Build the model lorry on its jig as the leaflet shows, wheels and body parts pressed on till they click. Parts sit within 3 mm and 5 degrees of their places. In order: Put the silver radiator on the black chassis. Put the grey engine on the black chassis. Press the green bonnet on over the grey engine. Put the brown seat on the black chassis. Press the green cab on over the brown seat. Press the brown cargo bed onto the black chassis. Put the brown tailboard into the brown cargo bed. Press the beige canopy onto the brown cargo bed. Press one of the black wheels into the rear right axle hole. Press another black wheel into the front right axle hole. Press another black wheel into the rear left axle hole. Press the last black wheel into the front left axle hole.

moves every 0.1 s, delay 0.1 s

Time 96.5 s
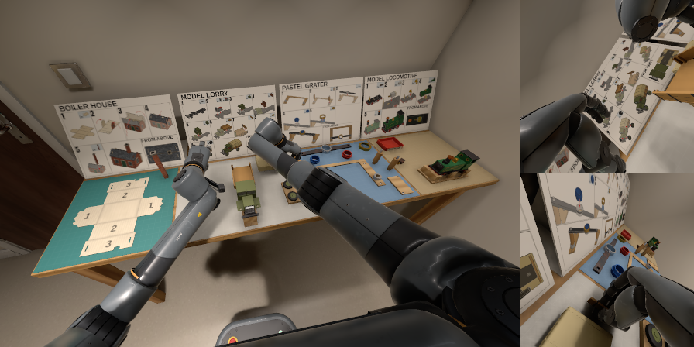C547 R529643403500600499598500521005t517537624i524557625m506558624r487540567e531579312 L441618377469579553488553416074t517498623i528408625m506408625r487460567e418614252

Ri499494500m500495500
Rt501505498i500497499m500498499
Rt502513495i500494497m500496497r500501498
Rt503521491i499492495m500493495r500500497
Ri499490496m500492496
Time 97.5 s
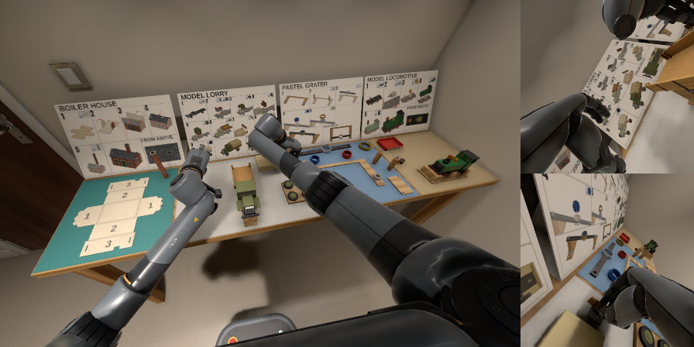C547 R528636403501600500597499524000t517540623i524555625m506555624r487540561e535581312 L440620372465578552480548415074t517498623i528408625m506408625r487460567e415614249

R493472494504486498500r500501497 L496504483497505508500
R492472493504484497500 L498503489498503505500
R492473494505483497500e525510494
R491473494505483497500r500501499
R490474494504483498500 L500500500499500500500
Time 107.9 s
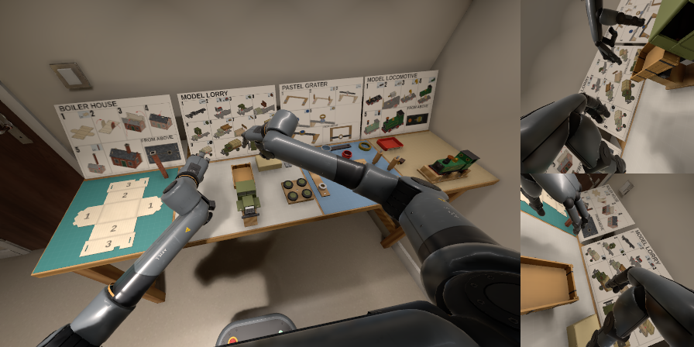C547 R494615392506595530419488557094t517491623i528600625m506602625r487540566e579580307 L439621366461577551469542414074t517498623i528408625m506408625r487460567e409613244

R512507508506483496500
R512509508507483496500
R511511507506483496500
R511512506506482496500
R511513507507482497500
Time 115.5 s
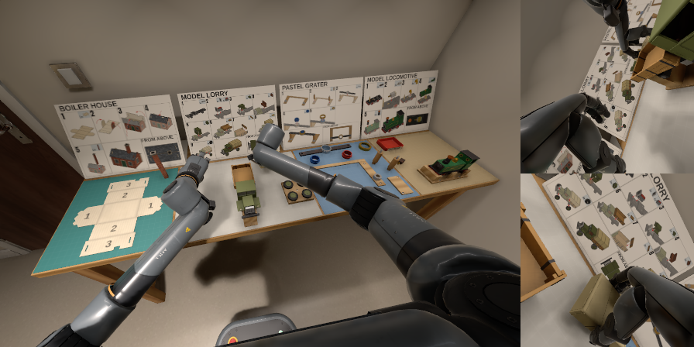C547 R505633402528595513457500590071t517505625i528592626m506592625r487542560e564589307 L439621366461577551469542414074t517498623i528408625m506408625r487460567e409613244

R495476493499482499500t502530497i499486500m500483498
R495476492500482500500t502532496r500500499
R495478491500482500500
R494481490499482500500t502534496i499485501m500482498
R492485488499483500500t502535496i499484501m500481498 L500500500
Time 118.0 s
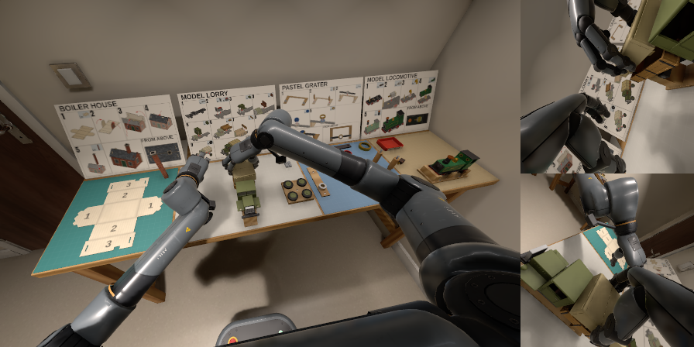C547 R482616368495595530402501480070t516505624i528591626m506592624r486543557e577580308 L439621366461577551469542414074t517498623i528408625m506408625r487460567e409613244

R499502500500502502500
R499503500500503502500
R499502500500504502500
R499502500501503502500
hold
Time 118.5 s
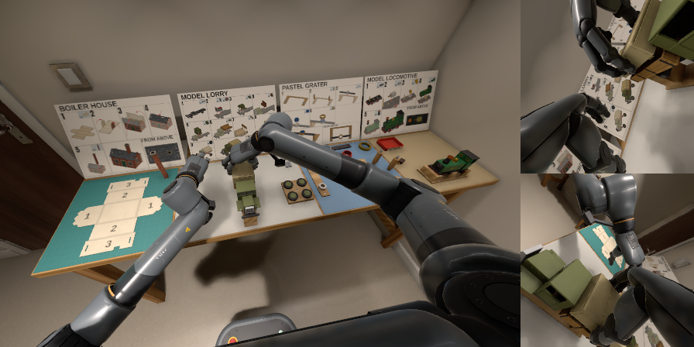C547 R481617368493595531401498484070t516505624i528591626m506592624r486543557e578581307 L439621366461577551469542414074t517498623i528408625m506408625r487460567e409613244

hold
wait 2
R501500499500500499500t504542493i499480500r500500499
R501502499
R500503500
R500504500
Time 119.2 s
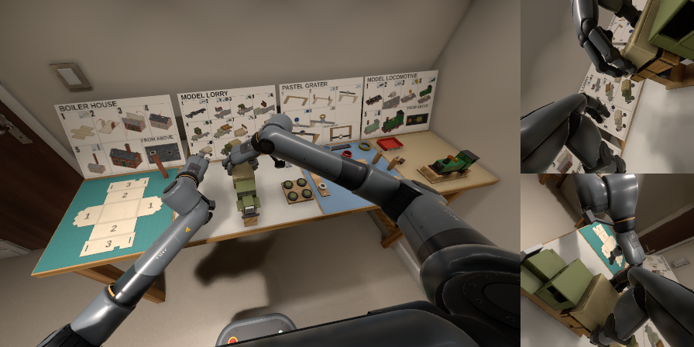C547 R481618368494595531401499485070t516505624i528591626m506592624r486543557e578582307 L439621366461577551469542414074t517498623i528408625m506408625r487460567e409613244

R500503500
hold
hold
R500504500
R500507500
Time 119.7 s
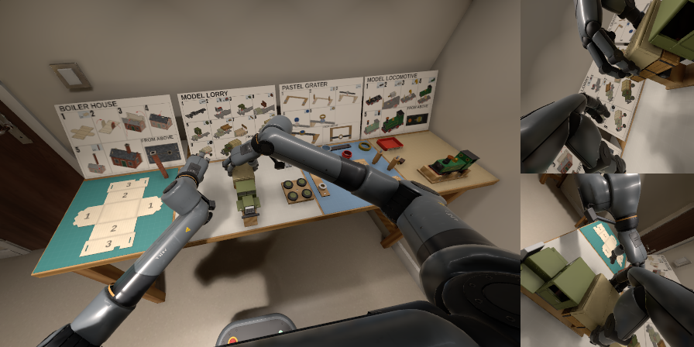C547 R481619368494595531401499485070t516505624i528591626m506592624r486543556e578582307 L439621366461577551469542414074t517498623i528408625m506408625r487460567e409613244

R500510499
R500512500 L500500500
R500514500
R500515500
R500515500t504543492m500480497
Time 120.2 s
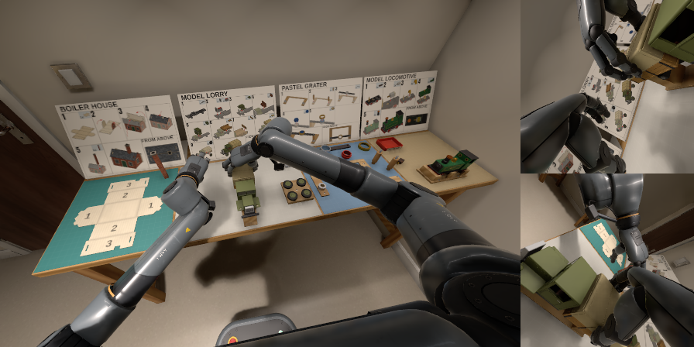C547 R481620369494594533401498485070t515505624i528591626m506592624r486543556e578583307 L439621367461577551469542414074t517498623i528408625m506408625r487460567e409613245

R500514501
R500510501
R500506501
R500502501
R500499500
R500497500e502495502
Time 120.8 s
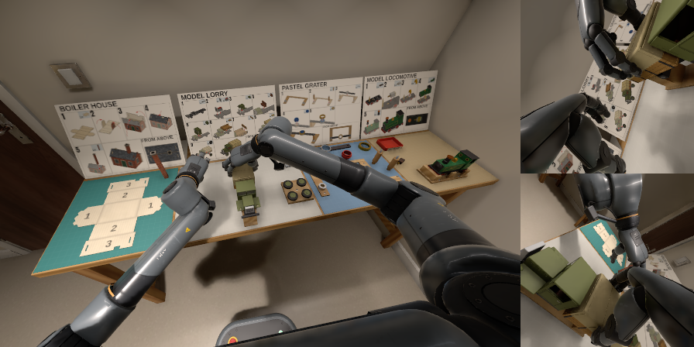C547 R481619368494595532401499486070t515506624i528591626m506592624r486543556e578583307 L439621366461577551469542414074t517498623i528408625m506408625r487460567e409613244

R500496500
R501496500 L501499500
hold
hold
hold
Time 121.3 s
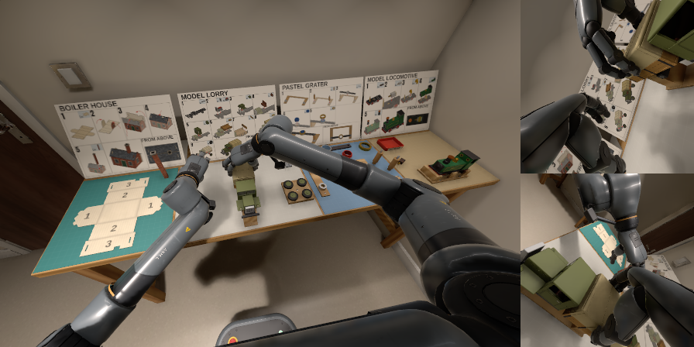C547 R481618368494595531401498485070t515506624i528591626m506592624r486543556e579581307 L439621366461577551469542414074t517498623i528408625m506408625r487460567e409613244

R500500500t501522499i499490501m500489500 Lt500494500i500505500m500505500
R500501500t499500500i500499500m500499500
R500502500t500499500i500501500m500501500 Lt500494500i500505500m500505500
R500499500t500499500i500501500m500501500 Lt500495500i500505500m500505500
R501490498t500499500i500502500m500502500 Lt500499500i500501500m500501500
R502479497500501500500t500498500i500503500m500503500 Lt500494500i500503500m500503500r500500499
R506470498501504502500t500497500i500503501m500504500 Lt500498500r500499500
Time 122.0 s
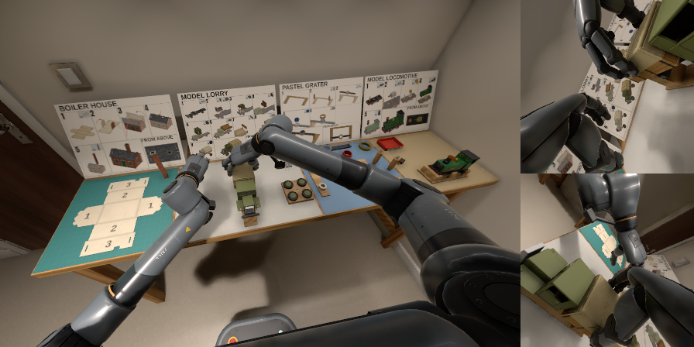C547 R481617368494595531401498485075t515502624i528594626m506595624r486543556e579581307 L439621366461577551469542414059t517491623i527416625m506416625r487460567e409613244

R512467499502508504500t500498500 L502499499t500495500i500503500m500503500
R527478502502512505500t501496500i500501500m500501500r500499504 L513492498498501499500t500488499i499507500m500507499r500500498
R540491506502515507500i500500499r500498506 L527483497496503498500t499500500i500501500m500501500r500501500
R547498508502516508500t501497500i500500499r500498507 L538477496494504498500m500499500
R550500508502516508500i500500499r500499505 L544473495493505498500
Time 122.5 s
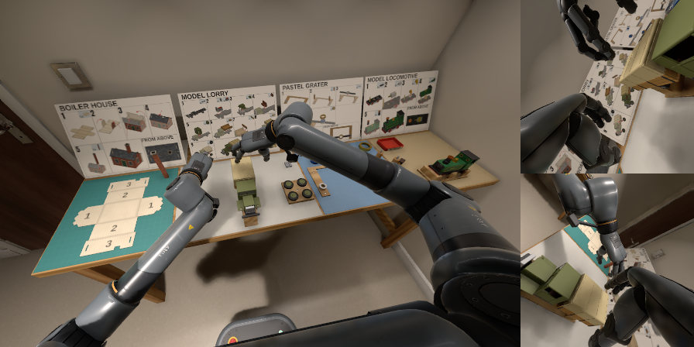C547 R493604369492593536400491503084t516498624i528597626m506598624r487542560e590579301 L445618366464579550468540414044t517482623i526421625m506421624r487460565e411613247

R549501508503516508500t501499500r500499504 L545472494492505497500e516494531
R547501508503516507500r500500503 L544472494492504497500r500499501
R547501509503516507500i500501500 L544475494492504497500
R547502509503516507500 L547480494492505496500
R548504508502516507500 L550488494492505496500e527492526
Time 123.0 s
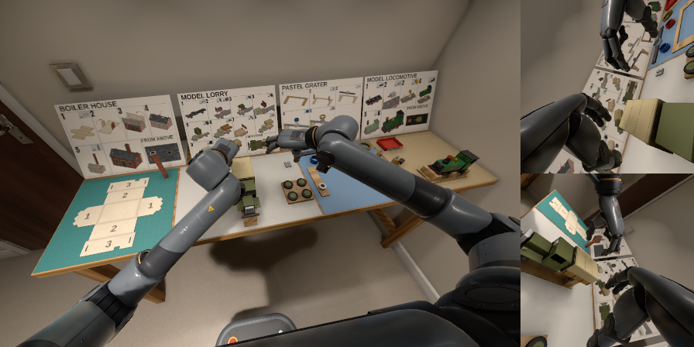C547 R520604374491590544409475532085t517496624i528597625m506598624r487540566e607580282 L470604362472587540463529412053t516488623i527418625m506418624r487460567e421610264

R548505508502516508500 L551496494492505497500e516486528
R548506509503516508500 L549509494492505497500e505482526
R546507509503516507500 L545521495492505496500e503484520
R539507507503514505500 L541530496492505496500e504489514
R530506506502510504500 L539534496493505496500e502488514
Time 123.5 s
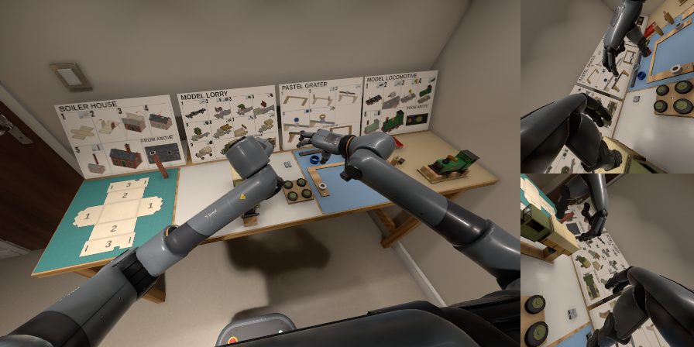C547 R546607379492586550427460556086t517496624i528598625m506598624r487541566e613583265 L497605359481594529456518412053t516488623i527418625m506418624r487459567e429603278

R516504504501506502500 L537536495493505496500e500484516
R505502501 L536537496492505496500e503483517
R499500500500500500500 L536537497492505496500e513491511
L535536496493504495500e521500503
L528532497495503496500
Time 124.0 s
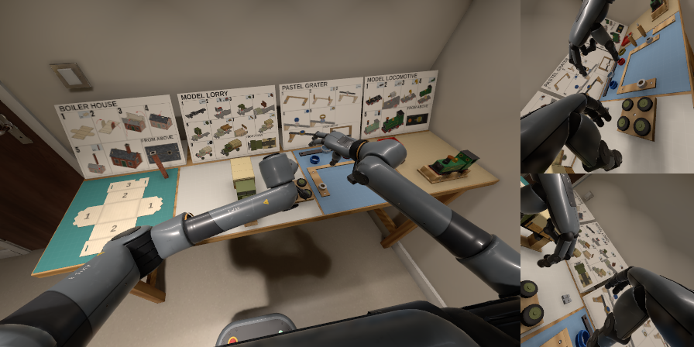C547 R555609380494585553435456562086t517496624i528598625m506598624r487541566e612586260 L519625356488598516449508415053t516488623i527418625m506418624r487459567e433595286

R501500499 L519527498497503497500
L509516499
L501505500
hold
R499500500 L499500500500500500500
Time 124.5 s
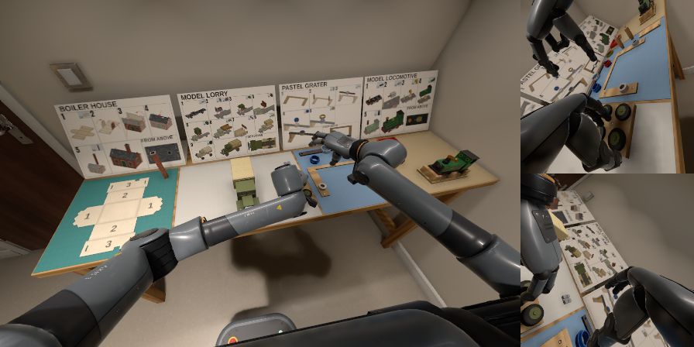C547 R555609380493585553434456562086t517496624i528598625m506598624r487541566e612586260 L528637355493599511446505416053t516488623i527418625m506418624r487459567e440597285

L500502500
L500510501
L499518502499499500500
L499514501
L500504500500500499500
